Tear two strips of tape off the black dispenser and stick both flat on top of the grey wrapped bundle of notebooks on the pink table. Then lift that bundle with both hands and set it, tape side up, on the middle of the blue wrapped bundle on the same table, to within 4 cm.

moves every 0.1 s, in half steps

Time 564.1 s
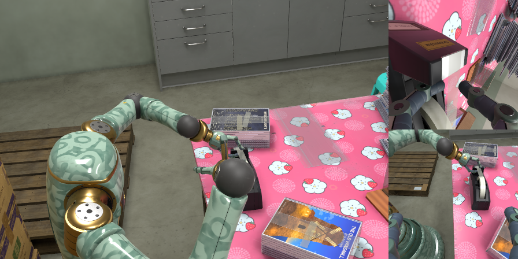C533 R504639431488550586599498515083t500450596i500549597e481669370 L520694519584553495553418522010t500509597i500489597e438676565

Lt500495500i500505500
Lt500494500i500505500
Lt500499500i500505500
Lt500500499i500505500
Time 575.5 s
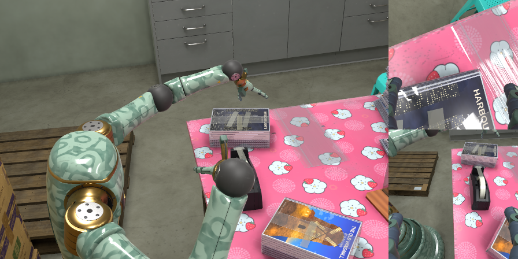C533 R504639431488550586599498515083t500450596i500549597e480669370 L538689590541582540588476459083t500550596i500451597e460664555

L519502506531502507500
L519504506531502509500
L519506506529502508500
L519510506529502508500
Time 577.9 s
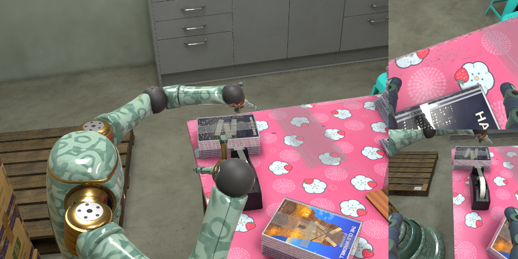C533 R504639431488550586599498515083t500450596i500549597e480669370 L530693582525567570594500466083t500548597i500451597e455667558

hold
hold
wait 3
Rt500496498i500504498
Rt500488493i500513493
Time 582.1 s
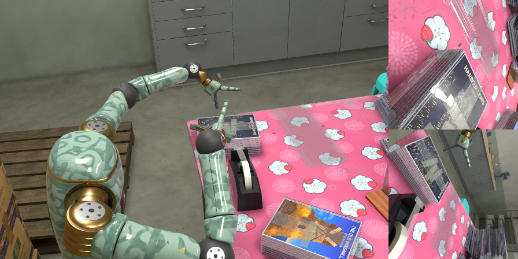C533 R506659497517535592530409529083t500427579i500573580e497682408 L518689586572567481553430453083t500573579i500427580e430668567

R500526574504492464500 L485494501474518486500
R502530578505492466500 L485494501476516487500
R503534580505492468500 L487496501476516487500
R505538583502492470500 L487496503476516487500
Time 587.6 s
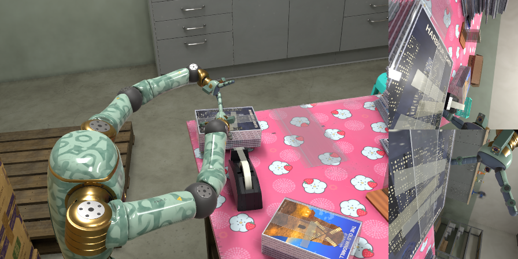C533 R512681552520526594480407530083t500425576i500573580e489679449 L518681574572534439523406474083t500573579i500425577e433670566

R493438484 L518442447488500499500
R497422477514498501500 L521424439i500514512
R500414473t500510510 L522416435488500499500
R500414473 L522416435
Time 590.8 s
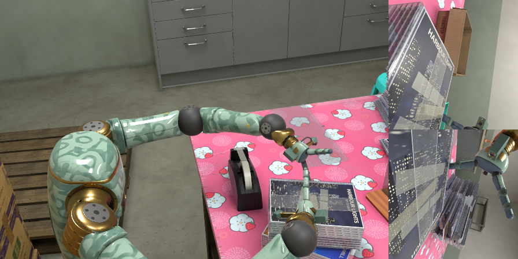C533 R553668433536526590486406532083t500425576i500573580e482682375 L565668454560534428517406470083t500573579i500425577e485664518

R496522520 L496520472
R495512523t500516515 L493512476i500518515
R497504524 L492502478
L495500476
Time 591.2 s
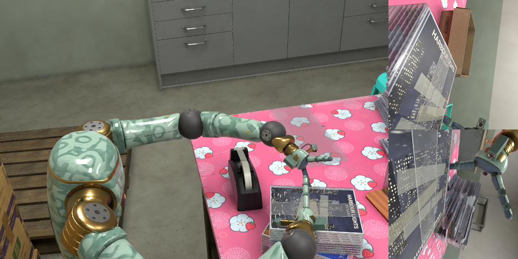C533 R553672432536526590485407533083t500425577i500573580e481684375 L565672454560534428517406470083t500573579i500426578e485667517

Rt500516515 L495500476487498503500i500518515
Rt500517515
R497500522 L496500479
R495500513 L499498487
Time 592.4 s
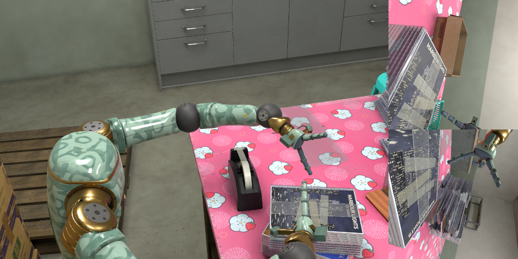C533 R549664420534521592485405527083t500436587i500573580e477680369 L564665465560531427519405475083t500573579i500437589e482664525

R459432471t500494494 L455434521e482460537
R462442477 L456444515i500496496
R472458486 L467458511
R485476493 L482478506
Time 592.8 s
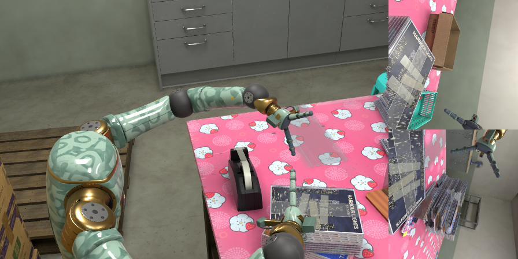C533 R541651413534521592485405527083t500427579i500573580e473675365 L556651469561531427518405475083t500573579i500427580e478657533

hold
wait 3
L496498501
R497498503
R497498505
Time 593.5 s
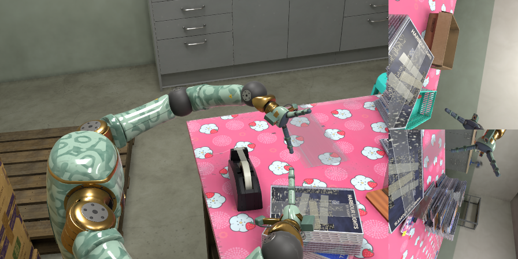C533 R541650413534521592485405527083t500427579i500573580e473675364 L555650469560531427519405475083t500573579i500427580e478657533

hold
hold
hold
hold
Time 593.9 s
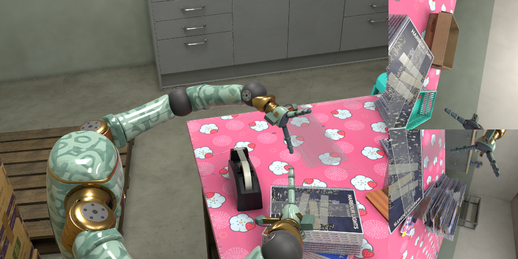C533 R541650414534521592485405527083t500427579i500573580e473675365 L555650469561531427519405475083t500573579i500427580e478657533

hold
hold
hold
hold
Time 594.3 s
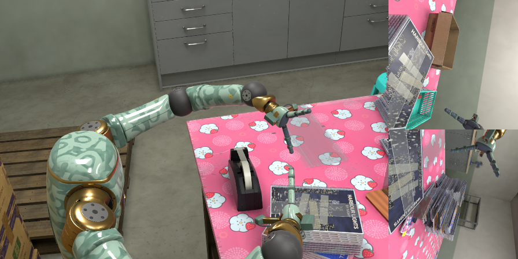C533 R541650414534521592485405527083t500427579i500573580e473675365 L555650469561531427519405475083t500573579i500427580e478657533

done
